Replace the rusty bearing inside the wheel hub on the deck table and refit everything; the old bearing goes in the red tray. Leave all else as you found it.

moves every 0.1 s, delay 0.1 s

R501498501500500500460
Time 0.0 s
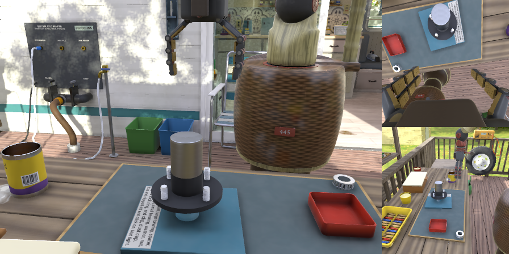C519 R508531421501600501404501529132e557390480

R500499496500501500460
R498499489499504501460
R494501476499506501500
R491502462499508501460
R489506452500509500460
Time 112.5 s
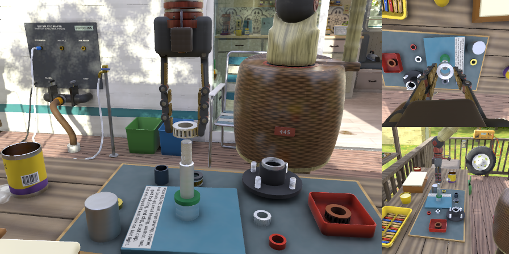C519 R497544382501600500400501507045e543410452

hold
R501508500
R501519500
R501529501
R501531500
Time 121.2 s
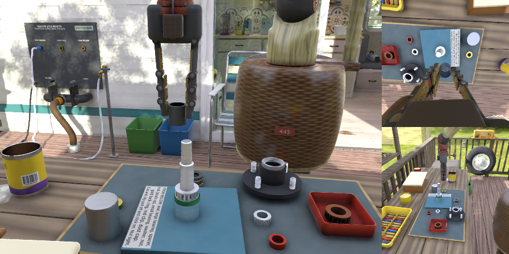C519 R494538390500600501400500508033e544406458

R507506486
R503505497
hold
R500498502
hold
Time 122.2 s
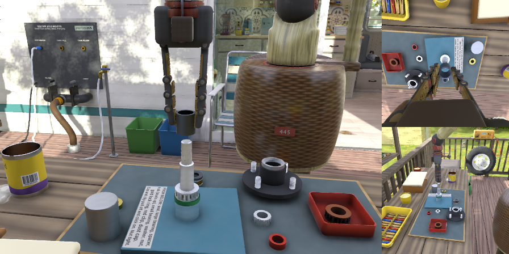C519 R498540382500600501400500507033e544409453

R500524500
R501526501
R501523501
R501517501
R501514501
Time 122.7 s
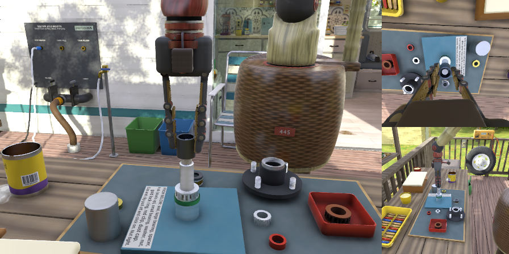C519 R498553382501600501400500507033e541414449

R501516501
R501521501
R501524501
R501523501
R501518501
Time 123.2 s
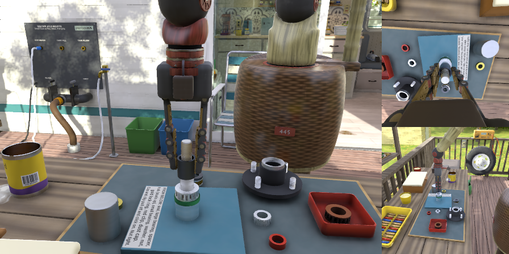C519 R498564382501600501400500507033e539420445

R501511501
R501504500499501500500
R501502501
hold
hold
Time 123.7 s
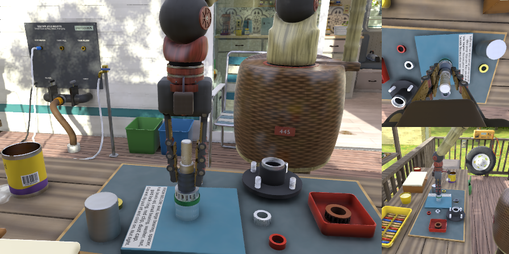C519 R498569382500600500400500508033e538424443

R501500501500500500512
R501499501
R501498501
hold
hold
hold
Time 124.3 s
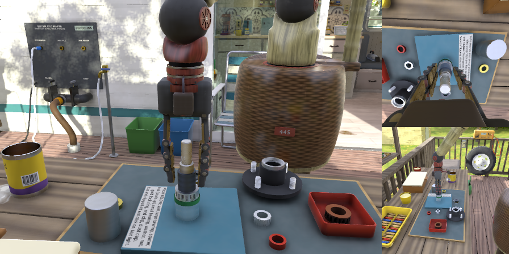C519 R498569382501600500400500508046e538424443

hold
hold
R501493501
R501486501
R500473501
R501463501
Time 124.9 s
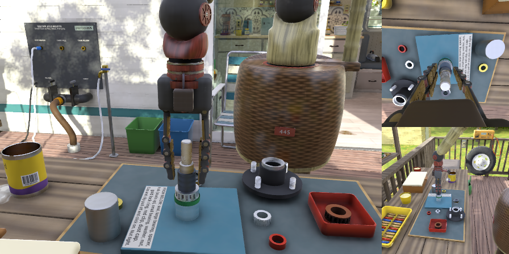C519 R498567382501600500400500508046e538422444

R501455501
R503454502500500500531
R508459505
R518467510501500499500
R532483519
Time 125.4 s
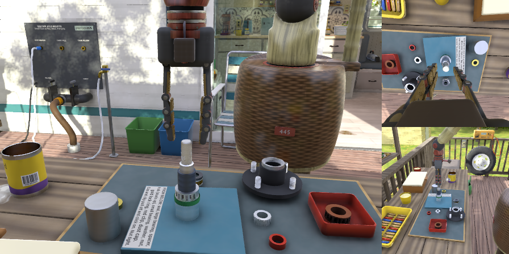C519 R499546383500600500400500508046e544410452

R543497526
R549510530
R548515529
R547521528
R545524527
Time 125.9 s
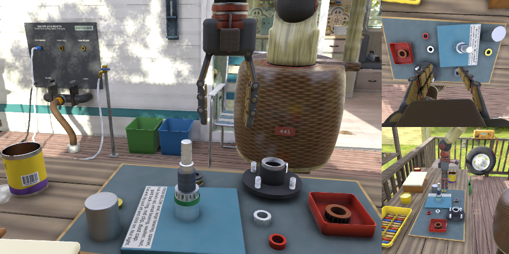C519 R517545394500600500400500508073e555402460

R544528527
R542530526
R538532524
R533532521
R522527515
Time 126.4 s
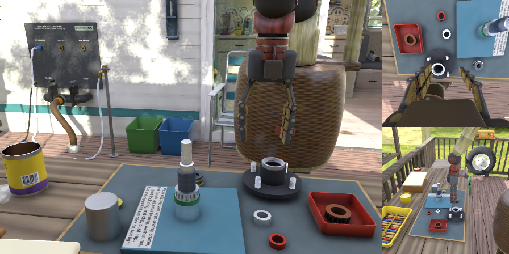C519 R540559408500600501400500508077e563403460

R511519508
R503509503
hold
hold
R500498501
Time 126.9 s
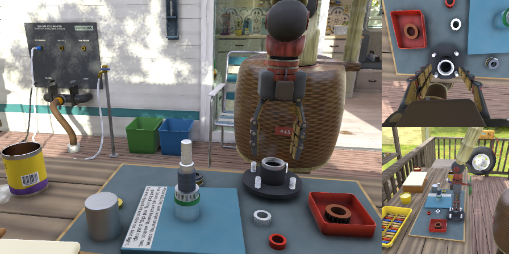C519 R548570413501600501400500508077e563407456

hold
hold
R499499501
Re496498494
R499498501
hold
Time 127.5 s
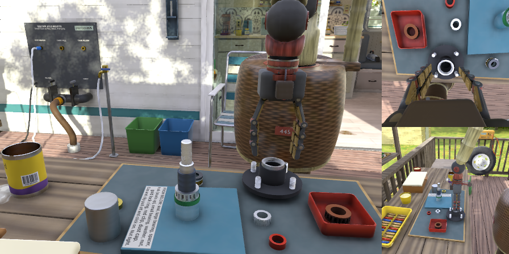C519 R548570413501600501400501508077e563407456

hold
R499506501
R499515501499499500500
R499524502
R499527501
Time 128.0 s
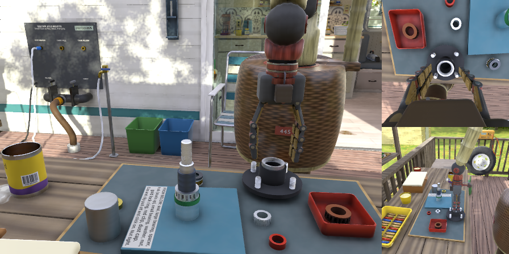C519 R548572413501600501400501508077e562409453

R500523502
R500514501
R500505501
hold
R500498501
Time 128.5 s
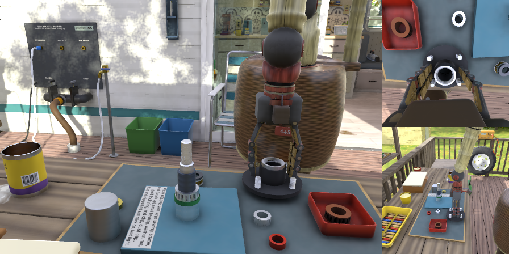C519 R548584413501600500400501507077e560416447

R500499501500500500473
R500499501
hold
hold
hold
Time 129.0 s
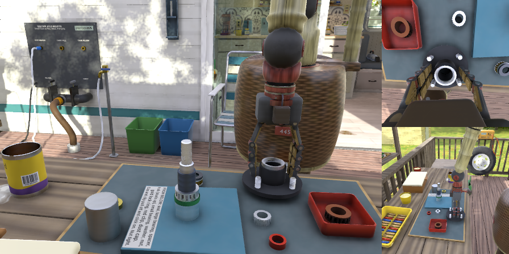C519 R548584413501600500400501507077e560416447

hold
hold
hold
hold
hold
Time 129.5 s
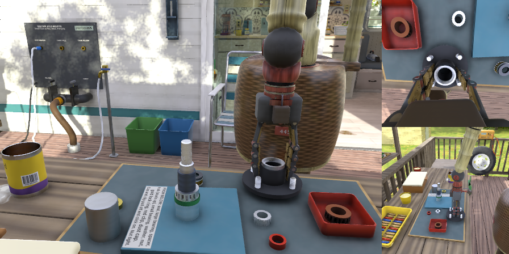C519 R548584413501600500400501507060e560416447

hold
hold
R500494501
R500487501
R497471499
R493453496
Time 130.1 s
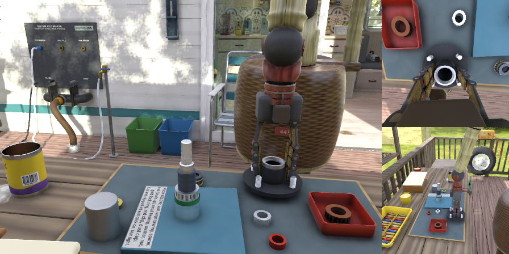C519 R548582413501600501400501507060e560415448

R486437492
R480436489
R472441483
R467448480
R462452476
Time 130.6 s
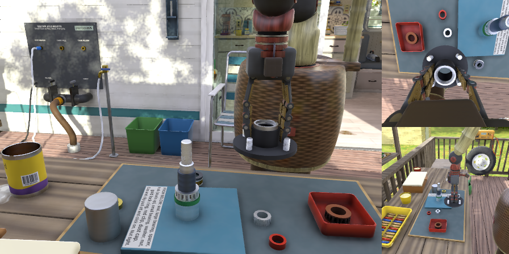C519 R539556408501600501400501507060e562401461

R460454476
R458458476
R456461475
R455466473
R454471473
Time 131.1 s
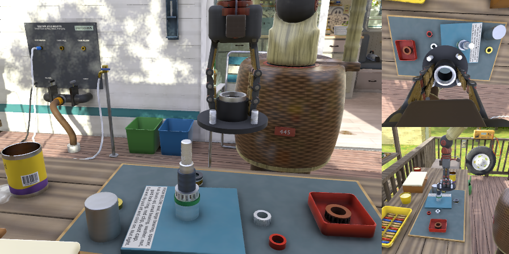C519 R518538395502600501400502507060e557398464

R455478473
R459485475
R471495483
R485501491
R496500498
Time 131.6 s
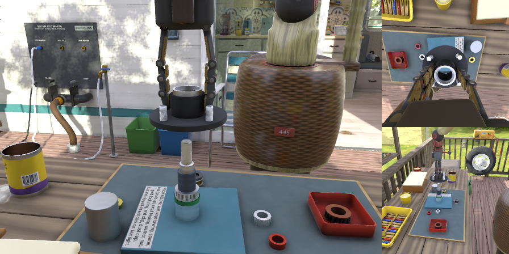C519 R498534382502600501400502507060e546405456

hold
hold
hold
hold
hold
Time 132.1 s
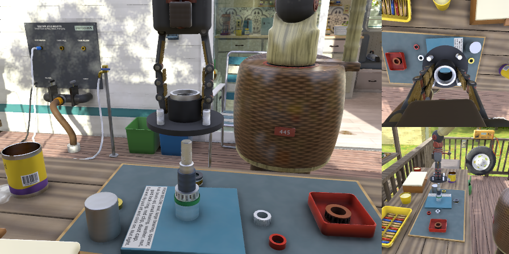C519 R497535382501600500400501507060e545406455

hold
R503492501
hold
hold
hold
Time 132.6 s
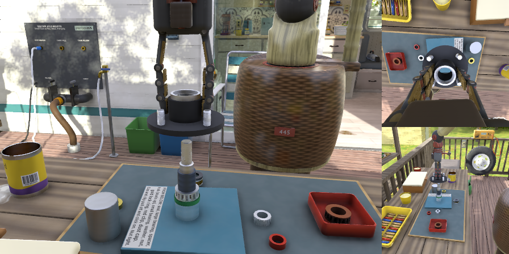C519 R498535382501600500400501507060e545406455

R501499500
R501507500
R501519501
R501527501
R502532502
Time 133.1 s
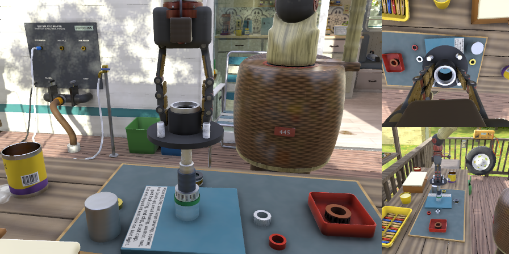C519 R497542382501600500400501507060e544408453

R502531502
R502527501
R502522501
R502514501
R501507501
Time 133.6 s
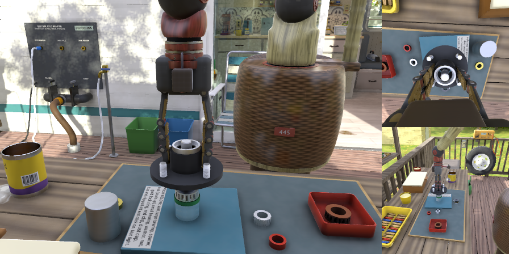C519 R498561382501600500400501507060e540417447

R501505501
R501505501
R502505501
R501505501
R501505501
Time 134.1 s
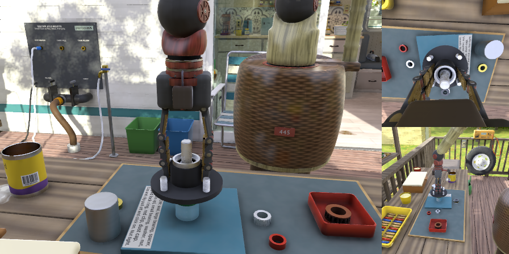C519 R498567382501600500400501507060e538421444

R501505501
R501503501
R501502501
R501502501
hold
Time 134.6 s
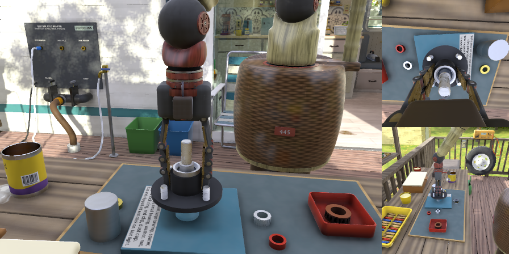C519 R498571382501600500400501507060e537424442

hold
R501493501
R502488501
hold
R501490501
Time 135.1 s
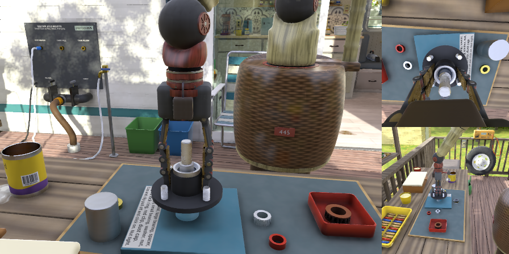C519 R498571382501600500400501507060e537424443

R501494501
R501497501
R501498501
hold
hold
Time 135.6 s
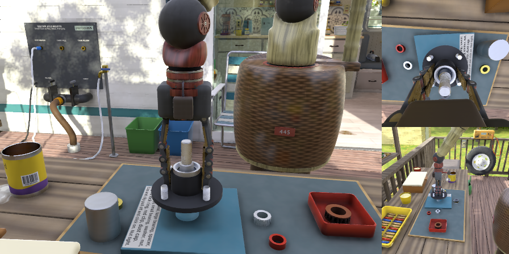C519 R498571382501600500400501507060e537424443

R501501501500500500512
R501498501
hold
hold
hold
hold
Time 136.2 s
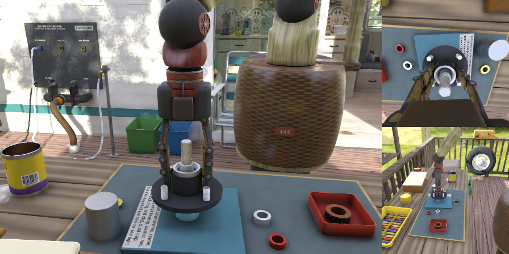C519 R498571382501600500400501507062e537425442

hold
hold
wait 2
R501498502
hold
hold
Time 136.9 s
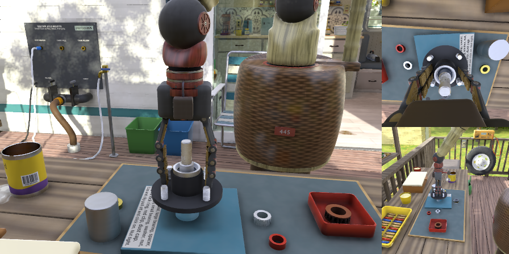C519 R498571382501600500400501507072e537424442

R501498501
hold
R501497501
R501491501
R501483501
R501469501
R501457501
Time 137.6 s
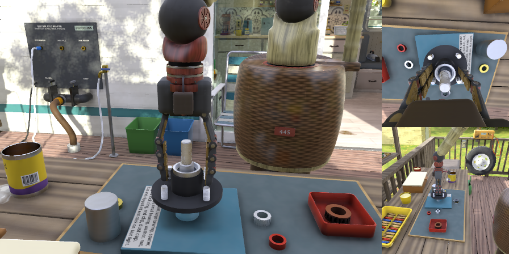C519 R498569383501600500400501507072e538422444

R501451501
R501454503500500500484
R502466509501501500500
R503480518
R505500533
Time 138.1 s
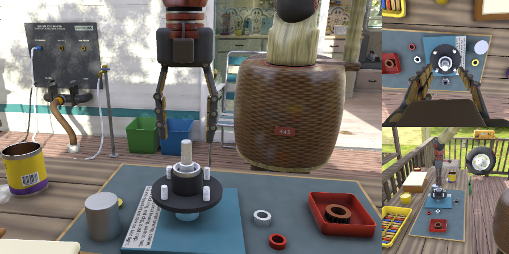C519 R498548383501600500400501507072e543410452

R506514544
R507526548
R507532546
R507538542
R505541538
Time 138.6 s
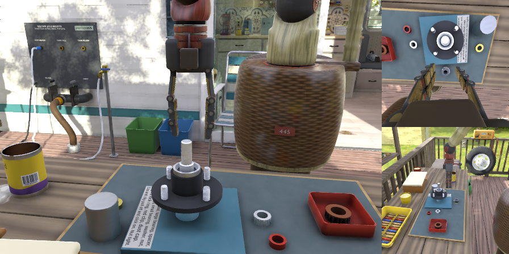C519 R501555405501600500400501508056e543407460

R504543531
R504543524
R503534514
R502522507
R501508502
